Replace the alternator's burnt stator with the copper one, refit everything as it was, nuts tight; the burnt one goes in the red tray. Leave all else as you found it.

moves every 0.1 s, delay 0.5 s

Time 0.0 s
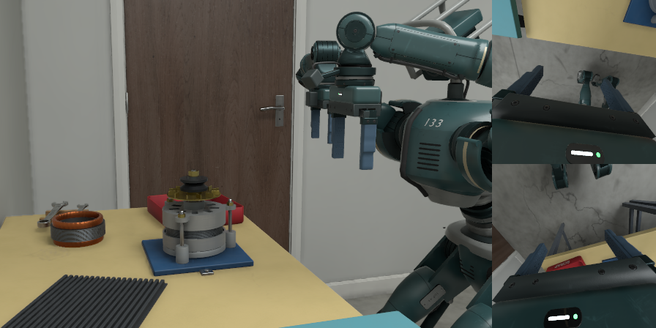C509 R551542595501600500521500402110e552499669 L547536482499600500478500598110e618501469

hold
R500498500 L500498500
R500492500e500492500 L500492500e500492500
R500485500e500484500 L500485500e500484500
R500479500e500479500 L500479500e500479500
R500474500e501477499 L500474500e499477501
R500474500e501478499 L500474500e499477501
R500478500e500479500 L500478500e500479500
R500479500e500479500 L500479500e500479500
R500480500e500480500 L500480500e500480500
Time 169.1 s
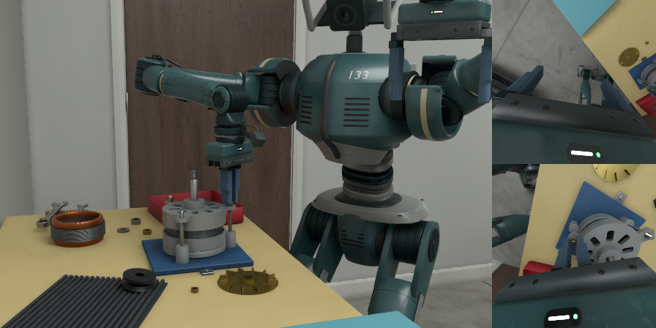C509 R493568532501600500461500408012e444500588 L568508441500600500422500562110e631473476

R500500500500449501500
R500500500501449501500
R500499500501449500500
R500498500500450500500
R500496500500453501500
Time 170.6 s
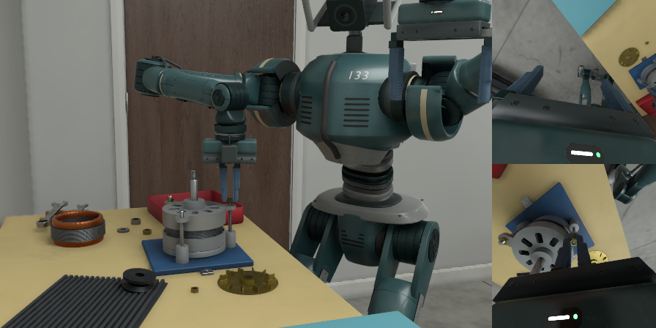C509 R493565532500600500600500495012e444501588 L568508441500600500422500562110e631473476

R524513479500544499500
R525516478499544500500
R524520479499545500500
R521521481499544499500
R518523483500544499500
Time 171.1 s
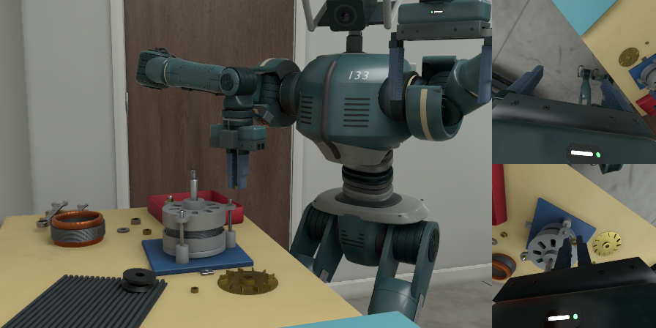C509 R499560527500600500576500435012e447496580 L568508441500600500422500562110e631473476

R515525486500544500500
R512528489499544500500e512510483
R509531492499544500500
R506532495499543500500
R504532497499540499500
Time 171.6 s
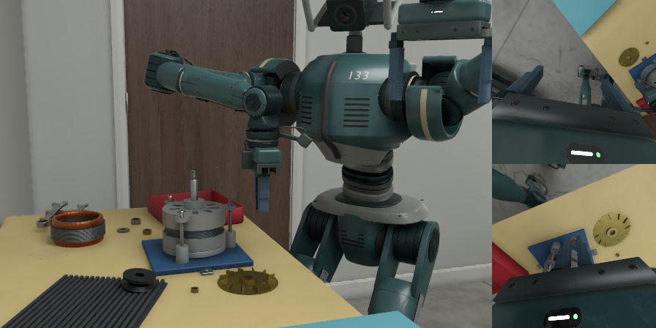C509 R511571516500600501504501400012e456500564 L568508441500600500422500562110e631473476

R502526499500527499500
R500520500500514500500
R499516499500506500500
R500513500500502500500
R500508500
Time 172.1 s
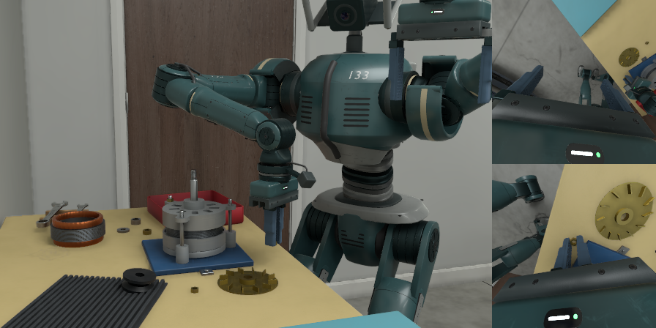C509 R516587512500600500431500427012e461508557 L568508441500600500422500562110e631473476

hold
hold
hold
R500500500
hold
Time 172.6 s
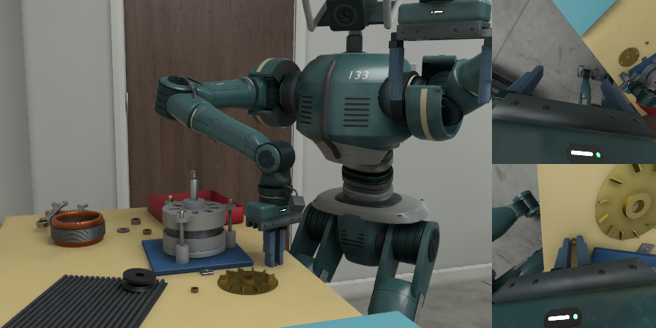C509 R516594512500600500422500437012e461513556 L568507441500600500422500562110e631473476

hold
hold
R500500500500500500511
hold
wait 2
R500497500500501500500
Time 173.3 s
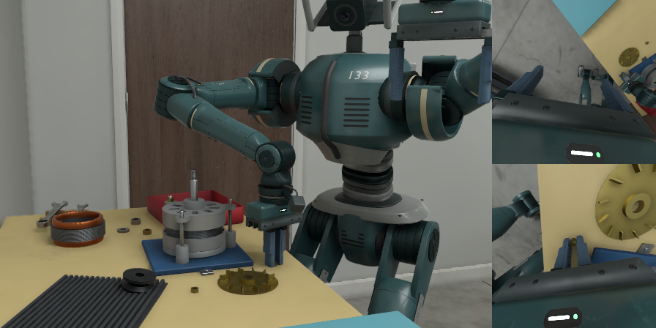C509 R516594512500600500422500437012e461513556 L568508441500600500422500562110e631473476

R500489500500502500500
R500477500500507500500
R500463500500516500500
R500453501500523500500
R500448501500526500500
R500447501500527500500
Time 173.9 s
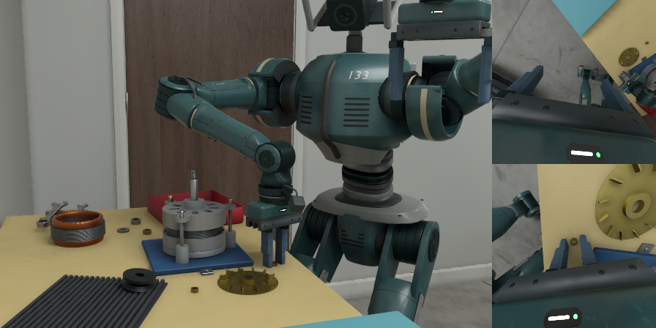C509 R516594512500600500422500438023e461512557 L568508441500600500422500562110e631473476

R497448501500528500500
R492452504500529500500e497469514
R482456509500532500500
R472463514500533500500
R462473519500532499500
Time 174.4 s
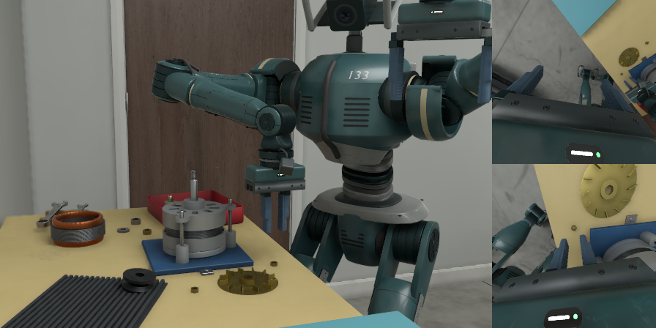C509 R516571512500600500405500469023e459499560 L568508441500600500422500562110e631473476

R457482522500530499500
R455489523501527500500
R454491522501527500500
R453492522500527500500
R453492523500527500500
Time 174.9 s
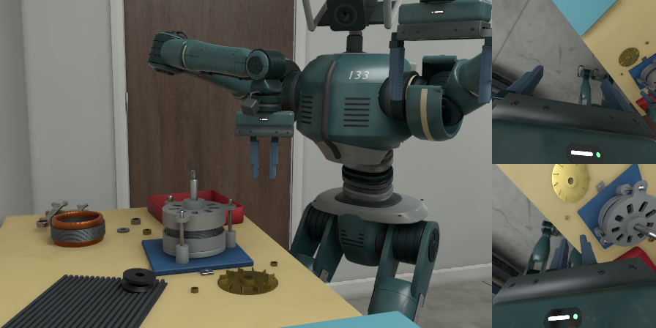C509 R507547517500600499404500527023e453486574 L568508441500600500422500562110e631473476

R453494523501527500500e492502541
R456500522501529500500
R462512519500531501500
R469525514500533501500
R481537509500532500500
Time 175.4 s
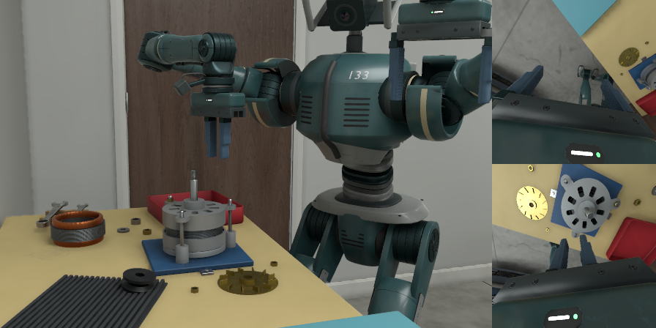C509 R482541529500600499430501571023e445487597 L568508441500600500422500562110e631473476

R491540504500527500500
R497533501500519500500
R499522500500512500500
R500510500
hold
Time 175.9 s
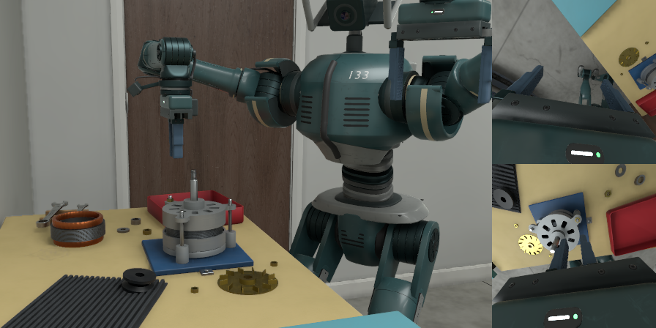C509 R462548539500600500480500598023e442493612 L568508441500600500422500562110e631473476

hold
R500509500500500500497
R499518500e499504499
R499519500e499504499
R500515500e499504499
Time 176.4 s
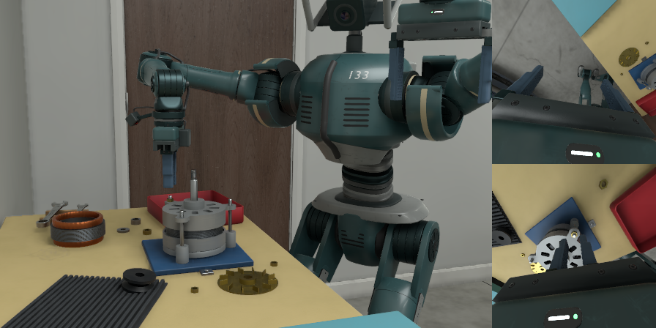C509 R460560540500600500506500600023e441496612 L568508441500600500422500562110e631473476

R500509500e500501498
Re500500499
hold
hold
R500500500500500500480
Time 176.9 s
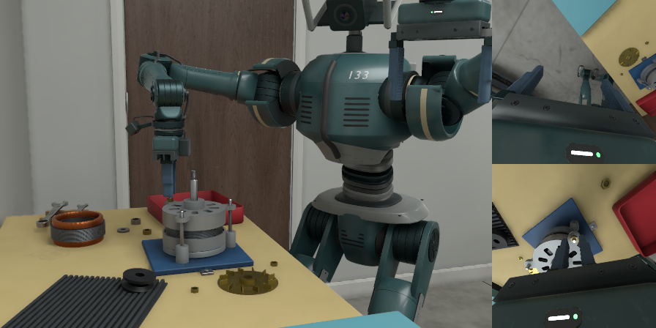C509 R460567540500600500506500600020e441498611 L568508441500600500422500562110e631473476

hold
hold
hold
R500500500500496500500
R500500500500477500500
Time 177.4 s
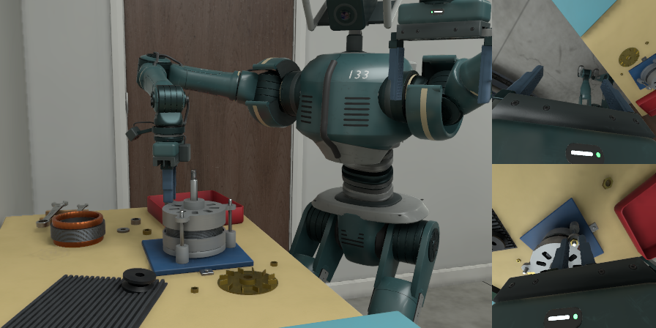C509 R460568540500600500506500600019e441498611 L568508441500600500422500562110e631473476

R500500500500458500500
R500500500500448501500
R500500500500446501500e500501500
R500500500500446500500
R500500501500446500500
